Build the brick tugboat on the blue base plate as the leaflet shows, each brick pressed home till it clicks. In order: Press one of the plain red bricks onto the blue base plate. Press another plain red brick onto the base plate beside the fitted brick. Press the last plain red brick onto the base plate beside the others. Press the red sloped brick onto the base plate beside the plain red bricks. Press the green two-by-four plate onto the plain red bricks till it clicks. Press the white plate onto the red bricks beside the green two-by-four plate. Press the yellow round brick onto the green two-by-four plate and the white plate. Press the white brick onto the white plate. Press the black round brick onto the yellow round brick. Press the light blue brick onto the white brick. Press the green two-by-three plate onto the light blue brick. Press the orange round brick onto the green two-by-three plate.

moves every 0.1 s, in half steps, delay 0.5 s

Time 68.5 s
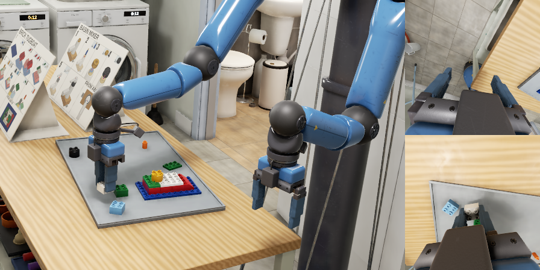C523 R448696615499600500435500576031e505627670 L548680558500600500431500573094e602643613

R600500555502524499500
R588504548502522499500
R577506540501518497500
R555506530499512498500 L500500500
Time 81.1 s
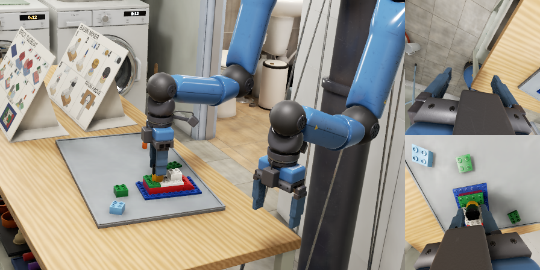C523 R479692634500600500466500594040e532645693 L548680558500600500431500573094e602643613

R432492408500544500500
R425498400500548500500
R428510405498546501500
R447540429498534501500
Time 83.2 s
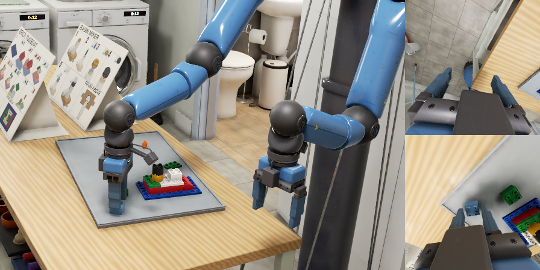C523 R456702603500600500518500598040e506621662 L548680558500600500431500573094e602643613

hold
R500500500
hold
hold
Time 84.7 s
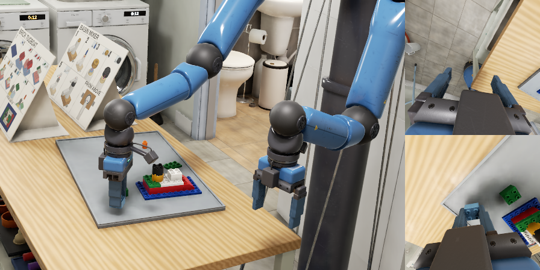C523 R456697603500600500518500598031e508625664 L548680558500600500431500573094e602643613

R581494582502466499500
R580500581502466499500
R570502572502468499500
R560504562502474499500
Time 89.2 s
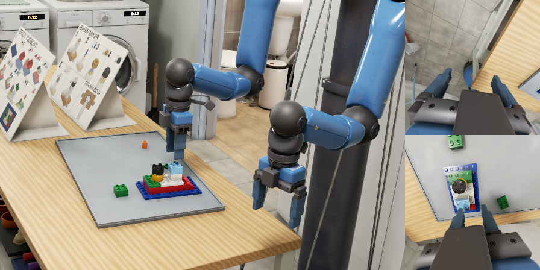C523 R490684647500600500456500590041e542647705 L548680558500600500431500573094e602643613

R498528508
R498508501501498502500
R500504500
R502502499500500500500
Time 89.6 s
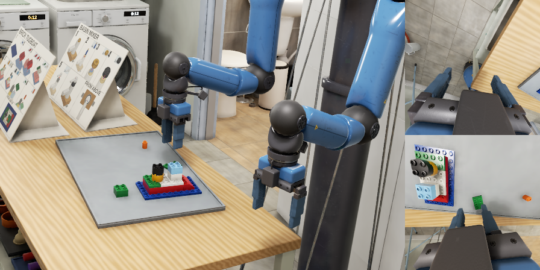C523 R487692670500600500435500576041e553647714 L548680558500600500431500573094e602643613

hold
hold
R500522500
R500542500
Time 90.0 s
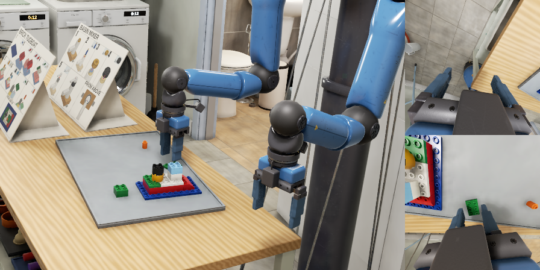C523 R487699672500600500433500574041e554647715 L548680558500600500431500573094e602643613

R501538502
R500522500
hold
hold
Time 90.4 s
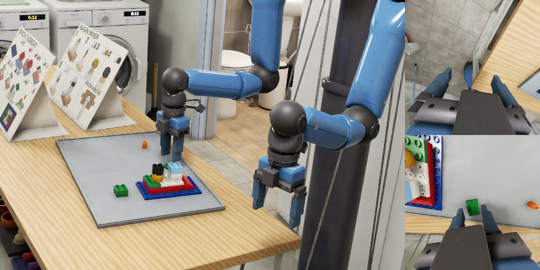C523 R487699671500600500433500574041e554647715 L548680558500600500431500573094e602643613

R500500500500500500479
hold
hold
hold
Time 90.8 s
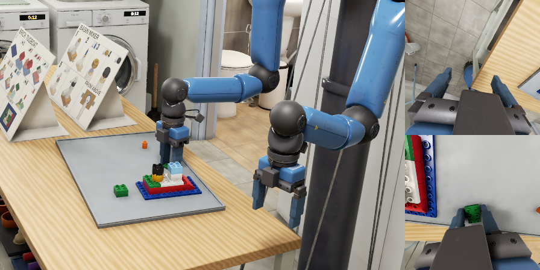C523 R487706672500600500433500574041e554647715 L548680558500600500431500573094e602643613

hold
hold
hold
hold
R500470500
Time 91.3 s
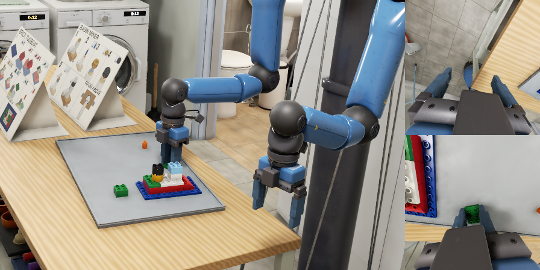C523 R487707671500600500433500574031e554647715 L548680558500600500431500573094e602643613

R501436497500502500500
R503404482500506500500
R504390460500514500500
R508424430500524500500
R509468404499530498500
R510492394499534498500
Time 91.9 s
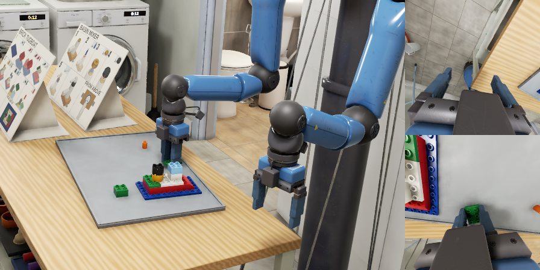C523 R487702671500600500433500575031e554647715 L548680558500600500431500573094e602643613

R511498396499534498500
R511504419499526498500
R506508448500518500500
R503510473498510501500
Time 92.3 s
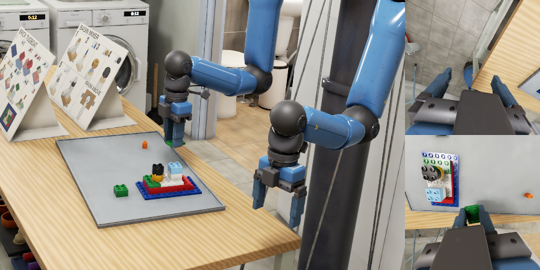C523 R489684660499600500444499583031e548647711 L548680558500600500431500573094e602643613

R500510493
R500508500
R500506500
hold
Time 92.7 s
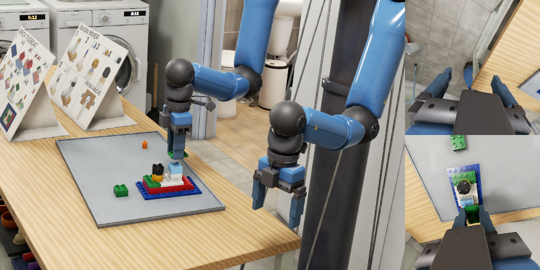C523 R491684641500600501463499593031e539647701 L548680558500600500431500573094e602643613

R500502500
hold
hold
hold
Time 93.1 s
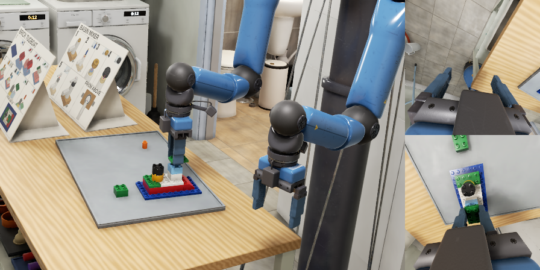C523 R491686639500600500466500594031e539646700 L548680558500600500431500573094e602643613

R500504500
R500508500
R500508500
R500508500
R503508501
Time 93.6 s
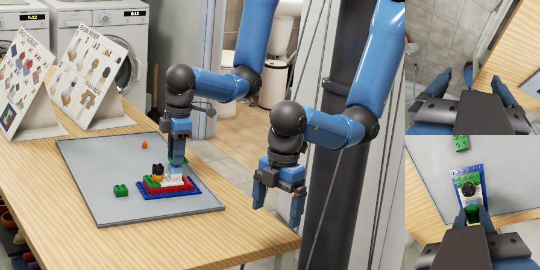C523 R491687638500600500466500594031e539646700 L548680558500600500431500573094e602643613

R503510501502500499500
R501514502
R501516502
hold
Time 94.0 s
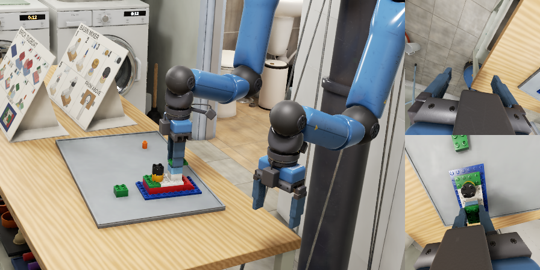C523 R491688638500600500466500594031e539646700 L548680558500600500431500573094e602643613

hold
R501506502
R500502500500500500510
R500500500500500500509
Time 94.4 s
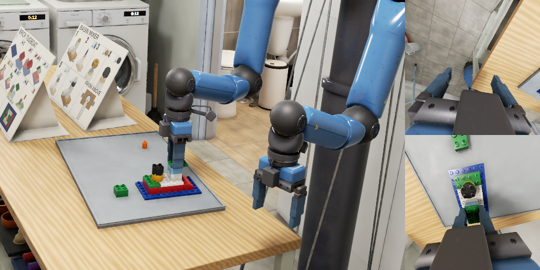C523 R491689638500600500466500594031e539646700 L548680558500600500431500573094e602643613

hold
hold
R501496502
R500482500
R499470503500500500486
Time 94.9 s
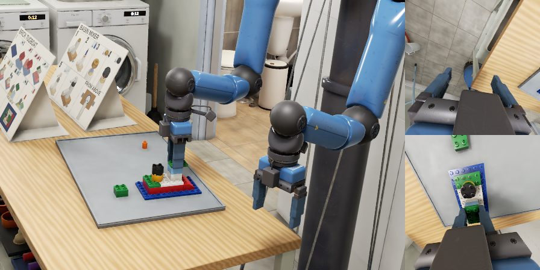C523 R491689638500600500466500594032e539647700 L548680558500600500431500573094e602643613

R496474514
R489484529
R480490556
R471492580
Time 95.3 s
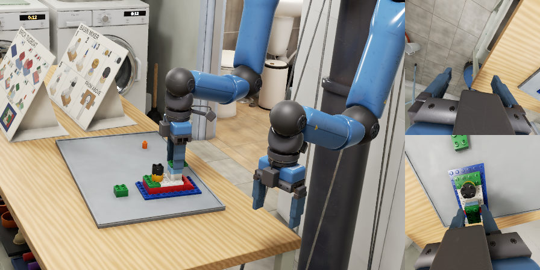C523 R491688639500600500466500594040e539646700 L548680558500600500431500573094e602643613

R464496600
R459500615
R455510621
R455522621
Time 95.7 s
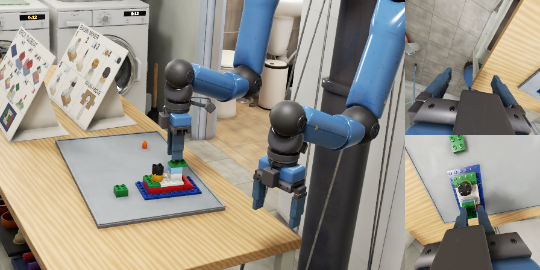C523 R489683643500600500466500594026e540647702 L548680558500600500431500573094e602643613

R457530623
R456532619
R461534607
R467536589
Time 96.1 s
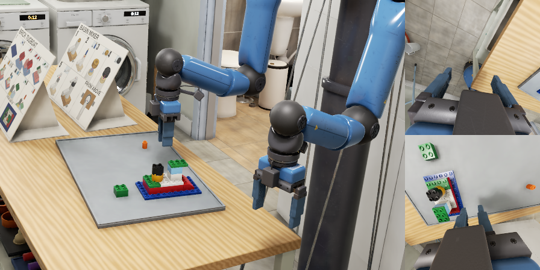C523 R482683663500600500466500594026e543647708 L548680558500600500431500573094e602643613

R476538565
R485536541
R493526520
R499514505
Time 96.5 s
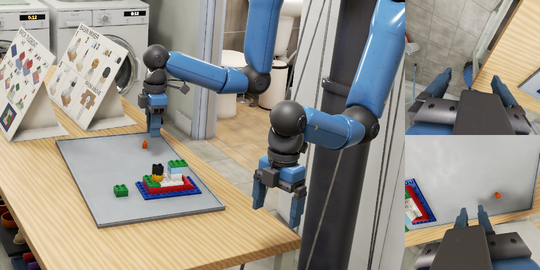C523 R472689689500600500466501594026e547647710 L548680558500600500431500573094e602643613

hold
R500502500
hold
hold
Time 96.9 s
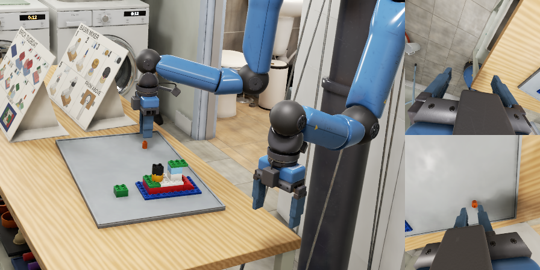C523 R466697705500600500466500594026e545647710 L548680558500600500431500573094e602643613

hold
R499516498
R499530498
R500528500
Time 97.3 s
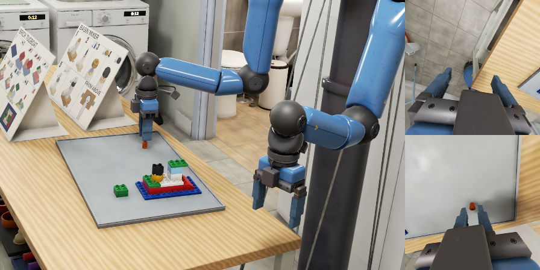C523 R466699705500600500466500594026e545647710 L548680558500600500431500573094e602643613

R500520500
R500510500
hold
hold
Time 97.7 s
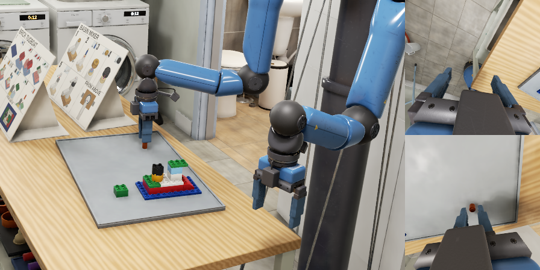C523 R466701705500600500466500594026e545647710 L548680558500600500431500573094e602643613

R500500500500500500474
hold
hold
hold
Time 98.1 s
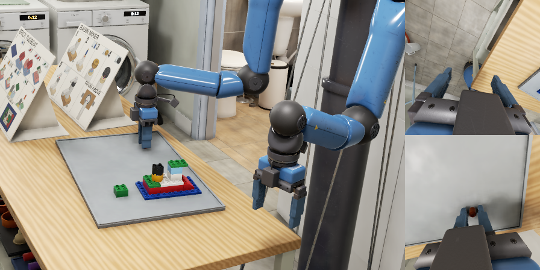C523 R466705705500600500466500594026e546647710 L548680558500600500431500573094e602643613

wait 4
R500470500
R502442499
R505446488
R508460474
R516464453
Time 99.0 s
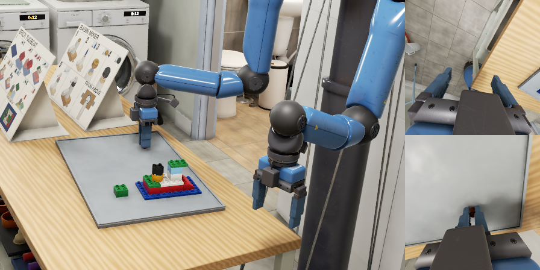C523 R466705705500600500466500594014e546647710 L548680558500600500431500573094e602643613

R523466433
R528470414
R533470402
R536470395
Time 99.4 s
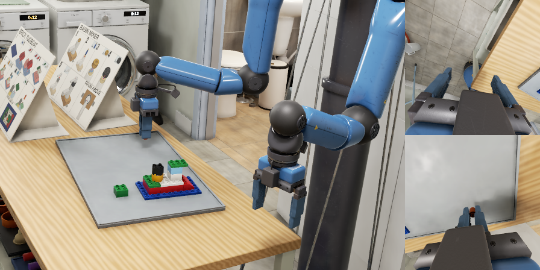C523 R466696704500600500466499594014e545647710 L548680558500600500431500573094e602643613

R536472395497500499500
R535472394495500503500
R535474394492500507500
R536484395
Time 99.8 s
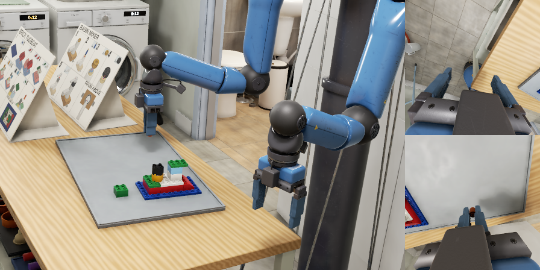C523 R472688687500600501466499594014e546647710 L548680558500600500431500573094e602643613

R534496396497500499500
R530502406501500495500
R525506420503500494500
R518506443501500495500
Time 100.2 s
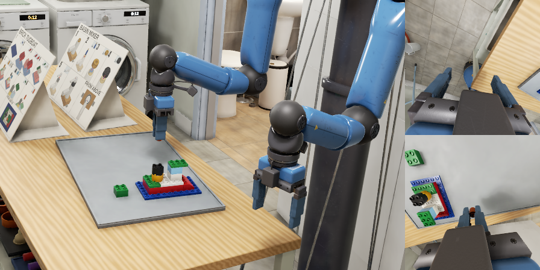C523 R480681664498600499466500594014e543647707 L548680558500600500431500573094e602643613

R510504466
R505506485
R502508496
R500508500
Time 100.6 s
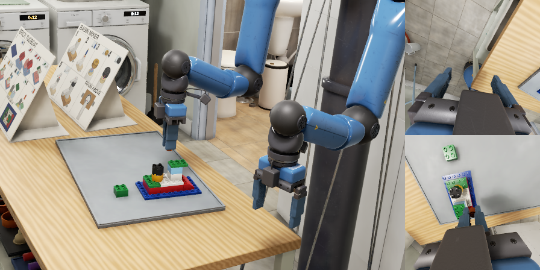C523 R487680642498600500466500594014e537646699 L548680558500600500431500573094e602643613

R500506500
hold
hold
hold
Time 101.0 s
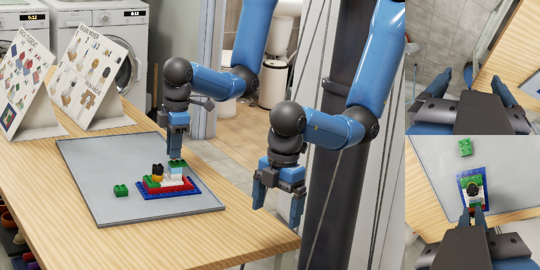C523 R489682636500600500466500594014e536646696 L548680558500600500431500573094e602643613

R501504502
R501508502
R500510500
R500508500
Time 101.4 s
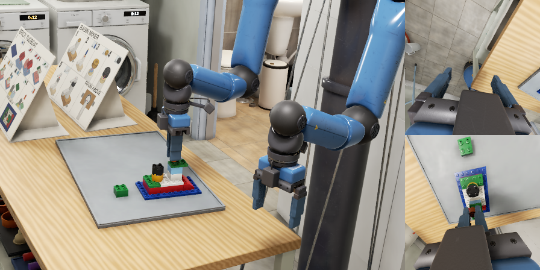C523 R489683636500600500466500594014e536646697 L548680558500600500431500573094e602643613

R500506500
R500506500502500499500
R501506502
R501506502
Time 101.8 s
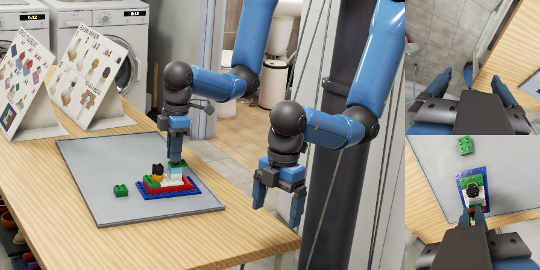C523 R489684636500600500466500594014e537646697 L548680558500600500431500573094e602643613

hold
hold
hold
R500500500500500500510
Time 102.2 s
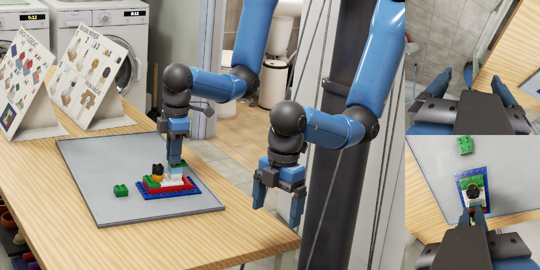C523 R489686636500600500466500594014e537646697 L548680558500600500431500573094e602643613

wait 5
R500496500498500501500
R501476502495500503500
R503452505492500507535
R516444519489500509500
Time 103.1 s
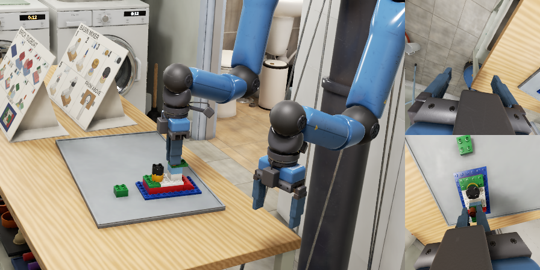C523 R489686636500600500466500594025e537646697 L548680558500600500431500573094e602643613

R532446539487500510500
R549452564489500509500
R561462580491500508500
R555478570
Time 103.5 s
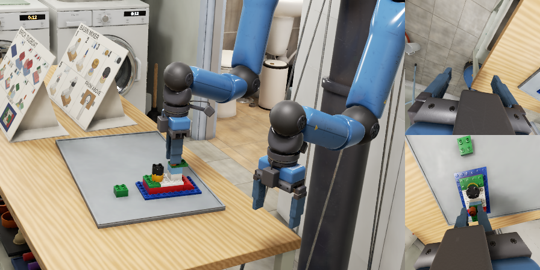C523 R489684636499600498466501594024e537646698 L548680558500600500431500573094e602643613

R539494551
R520502526
R506502506
hold
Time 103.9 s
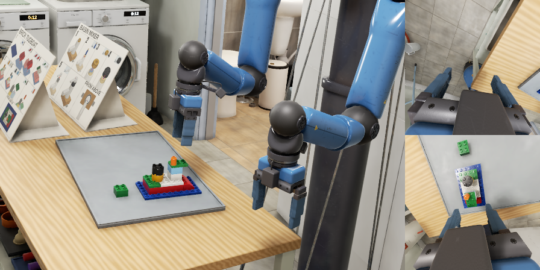C523 R496672644492599490466507594059e545647708 L548680558500600500431500573094e602643613

hold
hold
hold
hold
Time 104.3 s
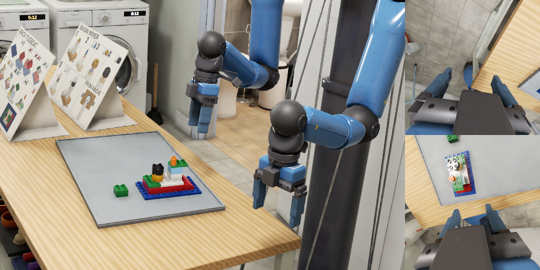C523 R505669656490599487466509593059e554647720 L548680558500600500431500573094e602643613

hold
hold
hold
hold
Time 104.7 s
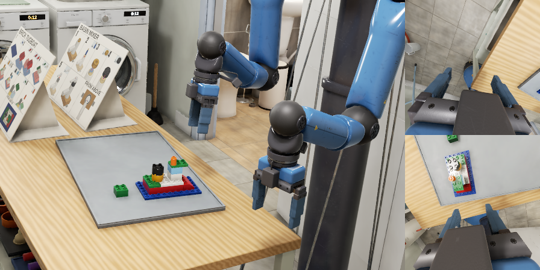C523 R505669655490599488466508594059e554647720 L548680558500600500431500573094e602643613

hold
hold
hold
hold
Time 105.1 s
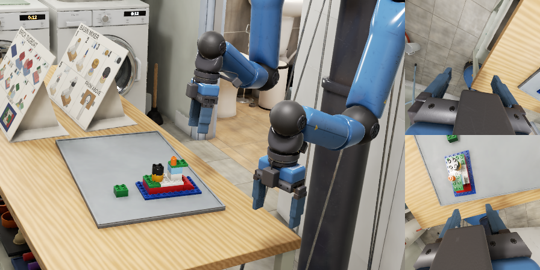C523 R505669655490599488466508594059e554647720 L548680558500600500431500573094e602643613

hold
hold
hold
hold
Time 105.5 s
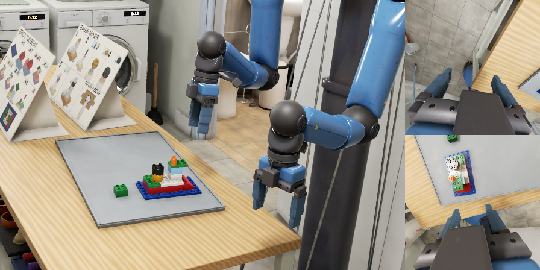C523 R505669656490599488466508594059e554647720 L548680558500600500431500573094e602643613

hold
hold
hold
hold
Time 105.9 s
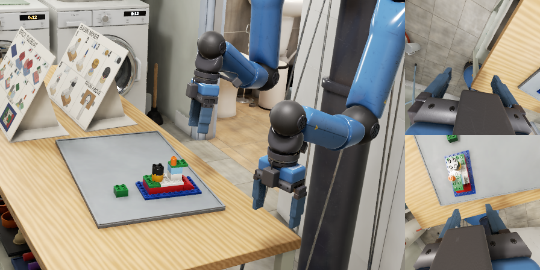C523 R505669656490599488466508594059e554647720 L548680558500600500431500573094e602643613

done
